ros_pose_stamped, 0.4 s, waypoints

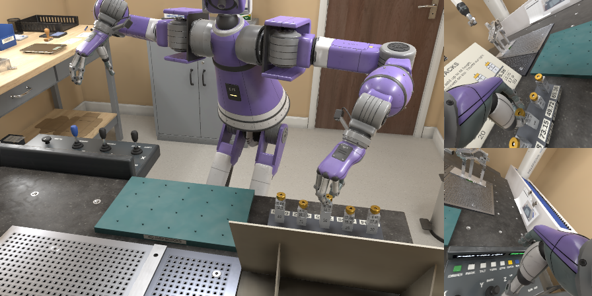R 350 -332 272, 0 0 -100, 95 -30 0, 96, tips 15 -12 123, 21 106 124, 4 106 125, -13 107 122. L 406 457 116, -1 0 -100, -94 34 1, 13, tips 15 -32 125, 25 -59 126, 6 -60 125, -10 -42 57. Camera 1225 640 695, -76 -44 -48, -50 87 -1
right_pose: {position: {x: 0.3503, y: -0.3323, z: 0.2721}, orientation: {x: 0.805, y: 0.593, z: 0.002, w: 0.001}}
right_gripper: {position: 0.0960}
right_thumb: {thumb_x: 0.0150, thumb_y: -0.0120, thumb_z: 0.1231}
right_index: {index_x: 0.0211, index_y: 0.1056, index_z: 0.1242}
right_middle: {middle_x: 0.0040, middle_y: 0.1063, middle_z: 0.1253}
right_ring: {ring_x: -0.0125, ring_y: 0.1067, ring_z: 0.1216}
left_pose: {position: {x: 0.4059, y: 0.4567, z: 0.1162}, orientation: {x: 0.575, y: -0.818, z: -0.004, w: 0.004}}
left_gripper: {position: 0.0130}
left_thumb: {thumb_x: 0.0149, thumb_y: -0.0319, thumb_z: 0.1245}
left_index: {index_x: 0.0245, index_y: -0.0595, index_z: 0.1261}
left_middle: {middle_x: 0.0062, middle_y: -0.0603, middle_z: 0.1251}
left_ring: {ring_x: -0.0099, ring_y: -0.0418, ring_z: 0.0568}

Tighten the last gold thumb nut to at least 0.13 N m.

right_pose: {position: {x: 0.3504, y: -0.3324, z: 0.2723}, orientation: {x: 0.805, y: 0.593, z: 0.002, w: 0.001}}
left_pose: {position: {x: 0.4065, y: 0.4556, z: 0.1157}, orientation: {x: 0.207, y: -0.978, z: -0.004, w: 0.002}}
left_gripper: {position: 0.0003}
left_thumb: {thumb_x: 0.0164, thumb_y: -0.0461, thumb_z: 0.1202}
left_index: {index_x: 0.0224, index_y: -0.0504, index_z: 0.1230}
left_middle: {middle_x: 0.0061, middle_y: -0.0551, middle_z: 0.1229}
left_ring: {ring_x: -0.0099, ring_y: -0.0430, ring_z: 0.0557}
